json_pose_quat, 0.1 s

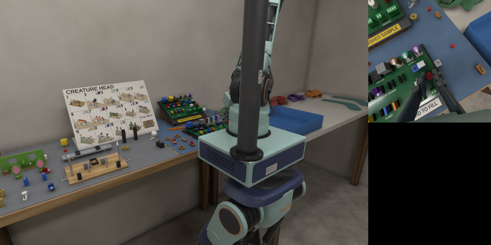R 387 -262 45, 39 -12 -91, -27 -96 1, 18. Base. Camera -444 580 448, 79 -53 -33, -56 -82 -3
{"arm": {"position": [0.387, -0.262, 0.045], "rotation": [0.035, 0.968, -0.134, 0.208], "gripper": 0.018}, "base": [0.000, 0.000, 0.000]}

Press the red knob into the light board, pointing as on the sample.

{"arm": {"gripper": 0.028}}
